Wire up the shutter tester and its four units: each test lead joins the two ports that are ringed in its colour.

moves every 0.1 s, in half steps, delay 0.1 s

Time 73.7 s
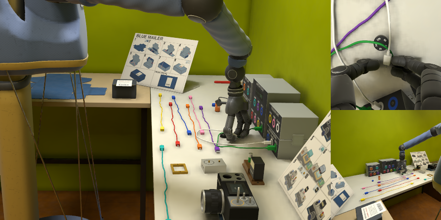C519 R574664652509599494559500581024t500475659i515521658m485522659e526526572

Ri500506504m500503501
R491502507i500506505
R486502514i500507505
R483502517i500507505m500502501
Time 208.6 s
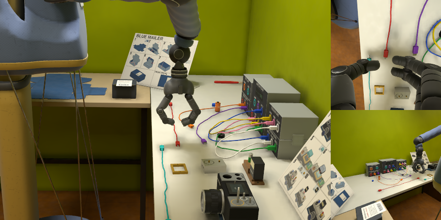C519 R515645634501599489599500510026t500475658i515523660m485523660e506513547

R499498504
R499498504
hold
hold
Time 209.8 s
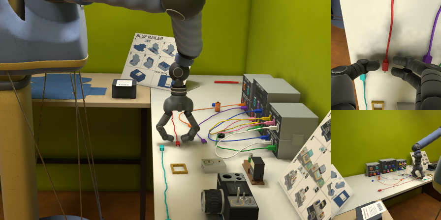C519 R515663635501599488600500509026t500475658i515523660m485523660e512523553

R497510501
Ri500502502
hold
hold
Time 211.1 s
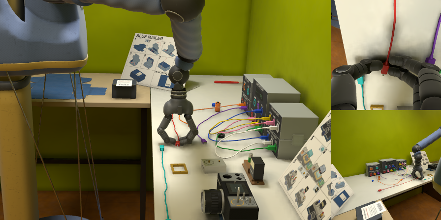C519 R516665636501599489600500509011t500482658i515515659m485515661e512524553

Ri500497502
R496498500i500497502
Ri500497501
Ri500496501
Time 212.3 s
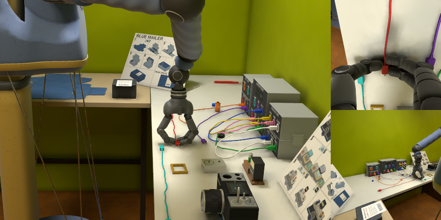C519 R516665636501599489600500509007t500482658i515507659m485516660e512524553

hold
Rm500488494
hold
hold
R496490500500492500500
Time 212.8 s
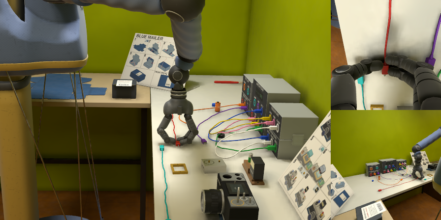C519 R516665636501599489600500509006t500482658i515507659m485515659e512524553

R497476501500484500500
R503452510500476500500i500489495m500489495
R510434523499470502500t500511494i500492496m500491496
R525424551499464504500t500512494i500491496m500490496e531454536
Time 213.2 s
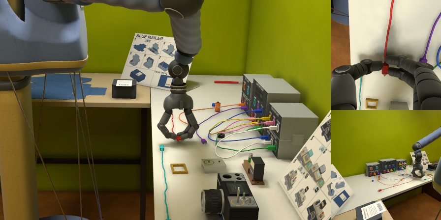C519 R516658637503599490597500523006t500483658i515507660m485515660e511522552

R539424574498460506500t500513493i500489495m500489495e549450561
R549426587498456506500t500515492i500488494m500487494e554454575
R552432590498456506500t500516491i500487493e551456577
R556444591496454505500e554460586
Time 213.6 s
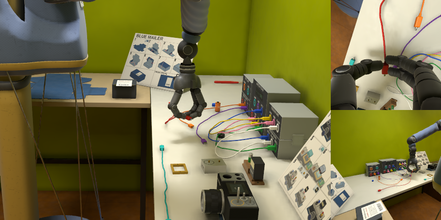C519 R524644650503599489587503549006t500483659i515507660m485515660e520511564

R563458596496452505500m500486493e553468593
R568478599496452505500e552480601
R573492598497452503500e548490601
R575506597497450503500e543500601
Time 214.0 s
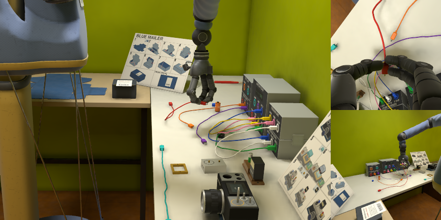C519 R541635673503599487560509579006t500483659i515507660m485515660e532503585

R575516597497450503500e539504606
R576518595497452501500
R576520591496454500500
R575528577496456500500
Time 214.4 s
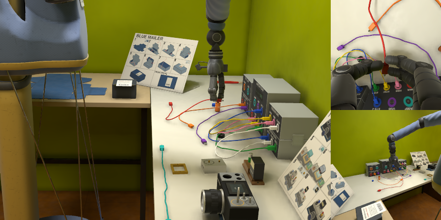C519 R558639694504599485527513595006t500483659i515507660m485515660e541503610

R570540561496462499500e517522580
R563552536497472497500e512528556
R555556518499478497500e509538542
R550554505498486499500e506536528
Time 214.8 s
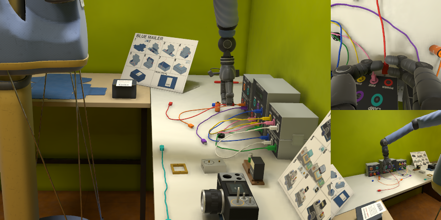C519 R574648706507598483501517599006t500483659i515507660m485515660e546507629

R548546500499490497500
R543530500
R535516499
R518506499
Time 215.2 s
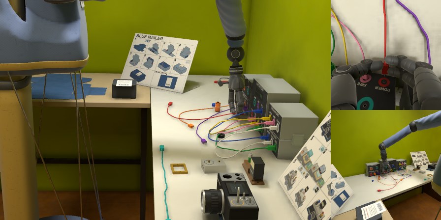C519 R583657707508598483494517598006t500483659i515507660m485515660e547513635

Rt500513493i500490495m500489495
Rt500512493i500491495m500490495
hold
hold
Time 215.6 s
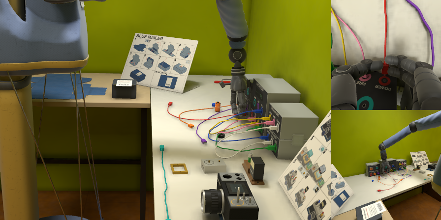C519 R586658707509598483495517598006t500483659i515507660m485515661e547515635

hold
hold
R498496499
hold
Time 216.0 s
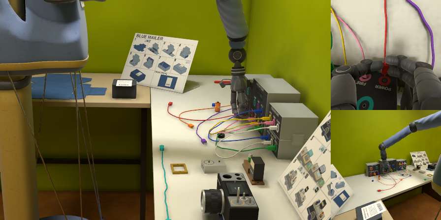C519 R586658706509598483495517598006t500482659i515507660m485515661e547515635

hold
hold
R507496505499502502500
R515496506499506502500
R516498504499506502500
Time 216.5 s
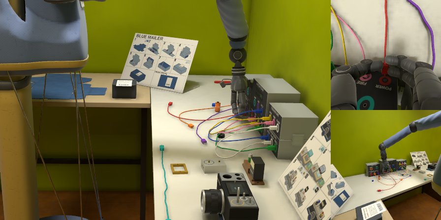C519 R586658707509598483495517598006t500482659i515507660m485515661e547515636

R510500502
R508500501
R506500502
R508498501
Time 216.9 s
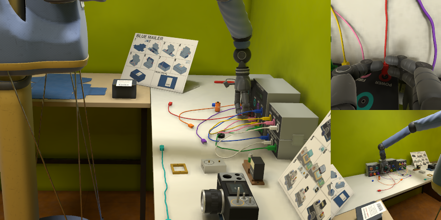C519 R590658707507598483498517598006t500482659i515507660m485515661e547516637

R508496501
R506496502t500513493i500490495m500489495
Rt500514492i500489494m500488494
Rt500516491i500488493m500486493
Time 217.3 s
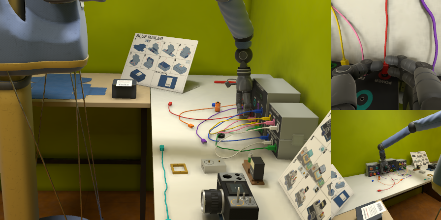C519 R591659707507598483497517598006t500482659i515507660m485515661e547516638

Rt500516490
R503496499t500519488i500485491m500484491
R509496499t500527481i500479486m500477486
R514496502t500528479i500478485m500476485
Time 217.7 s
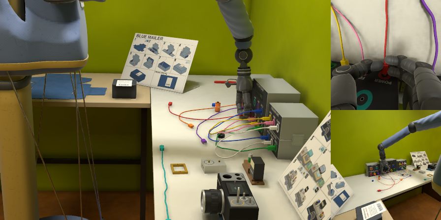C519 R591659707507598483497517598006t500483659i515507660m485515661e547516638

R519496501
R517496500t500528479i500477485m500475485
R517496500e501500509
hold
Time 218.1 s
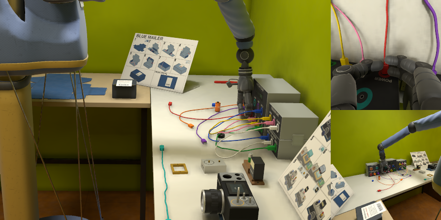C519 R593659707507598483497518598005t500483660i515506659m485515660e547517639

hold
hold
R506496500
R497496501
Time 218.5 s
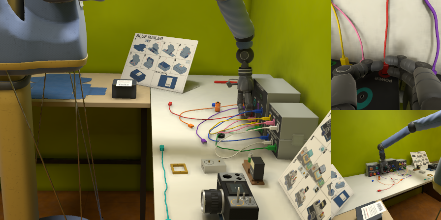C519 R593658707507598483497518598005t500483660i515506659m485515661e547516639

R496496500
hold
hold
Rt500526481i500481487m500478487
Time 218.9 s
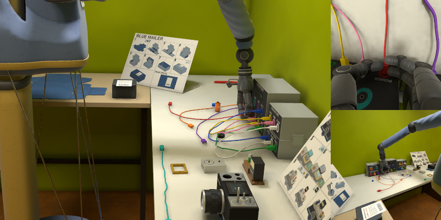C519 R592658707507598483497517598005t500483660i515506659m485515661e547516639

Rt500514490i500494494m500489493
Rt500499497i500511499m500503498
Rt500493499i500516500m500508499
R497496501t500492500i500516501m500507499
Rt500493501i500510502m500506500
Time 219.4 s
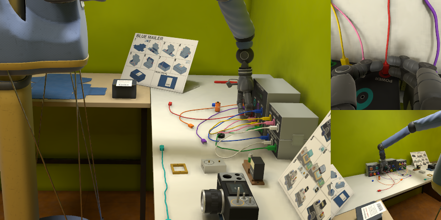C519 R592659707507598483497517598010t500482658i515511658m485518660e547516638

Rt500498500i500503501m500502500
hold
Rt500501500m500499500
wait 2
R496480505t500499500i500501500m500501500
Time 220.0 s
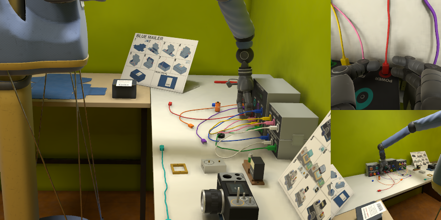C519 R592658707507598483498517598025t500476658i515523660m485523660e547516638

R491460507
R473436504
R451418500e494446476
R428404492500502500500
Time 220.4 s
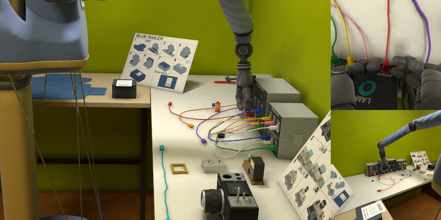C519 R590651708508598483498517598026t500475659i515524660m485524660e547511636

R416402479500506500500
R413424448502518501500
R419448418504530501500e475466395
R428472396506540500500e467456394
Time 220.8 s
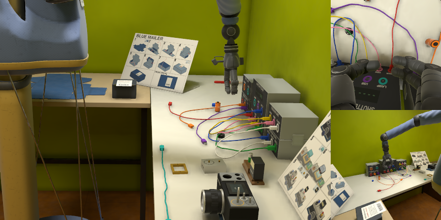C519 R573632702508598484504516599026t500475658i515524660m485524660e543498622

R432484384507546499500e460468385
R434490381505546498500e454496367
R434490381505546498500e447510364
R434492381505546498500e438512365
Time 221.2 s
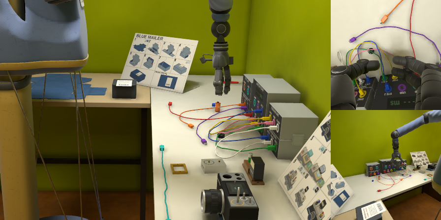C519 R558628677506599487535510593026t500475658i515524660m485524660e535491595

R436494381505548498500e429516366
R439506389504548495500e428526378
R446524405502548494500e437538399
R466554441502544494500e464548440
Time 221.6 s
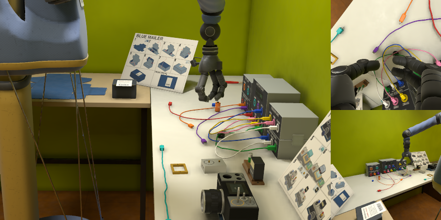C519 R544627651505599490566504575026t500475658i515524660m485524660e519495566

R484578474501538496500e493556480
R496570494501528498500e503556493
R497546501501518498500e503542497
R497520501e501522498
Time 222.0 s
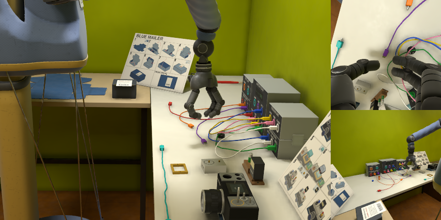C519 R540642643505599490585501553026t500475658i515524660m485524660e516506559

hold
R496496500501500498500
hold
hold
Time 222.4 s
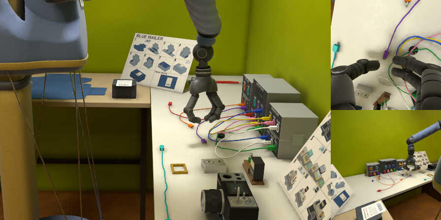C519 R540645643505599490587500549026t500475658i515524660m485524660e516508559

hold
hold
R497512503500496500500
R497528503500494500500
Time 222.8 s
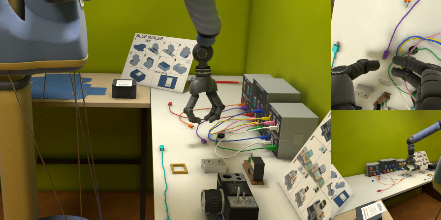C519 R540645643505599490587500549026t500475658i515524660m485524660e516508559

R497548501498490499500
R499562502498488499500
R497562501500490500500e501552498
R497552501e494556489
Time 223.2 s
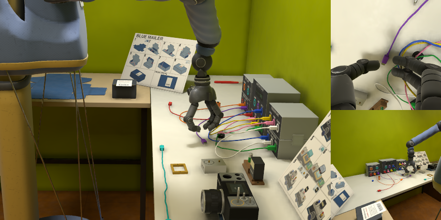C519 R540655643506599490583501555026t500475658i515524660m485524660e518514561

R497538501501498498500e496542490
R497524501
R496510500
R496502500
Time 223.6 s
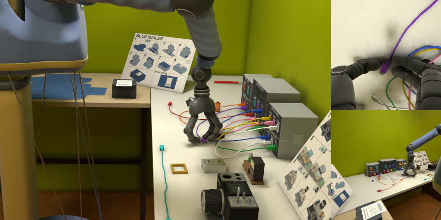C519 R540665643506599490582500558026t500475658i515523659m485524660e518523561

hold
Ri500501502
R497502501500502500500t500504500i500498502m500496500
R497500501500516500500t500505500i500497501
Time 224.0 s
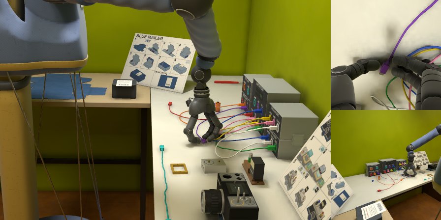C519 R540665643507599491582500557026t500475658i515523658m485524660e518523560

R497498501498532499500m500495500
R497498501498538499500t500503500i500497501m500495500
R499498502500536500500t500503500i500497501m500495500
R499498502500522500500i500497502m500495500
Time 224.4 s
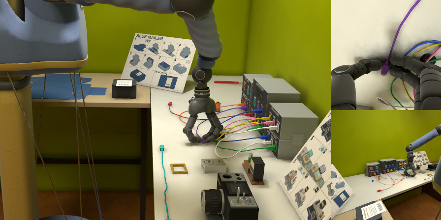C519 R540665643505599490590500544017t500480658i515519658m485520660e518524561

Rt500503500i500497502m500495500e503496503
Rt500498500i500497501m500501500
Ri500497501m500501500
Ri500496501
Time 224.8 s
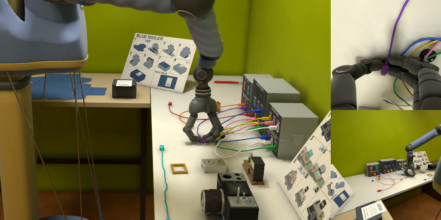C519 R540665643504599490595500532011t500482659i515515659m485516661e519523562

hold
Ri500497501
Ri500496501
hold
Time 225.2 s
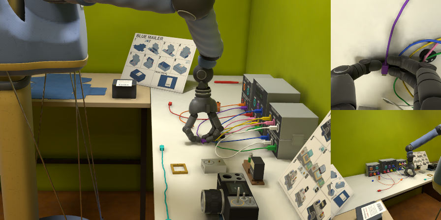C519 R540665643504599490595500532012t500480658i515511659m485517660e519523561

Ri500496501
Ri500496501
Ri500496501
Ri500496501
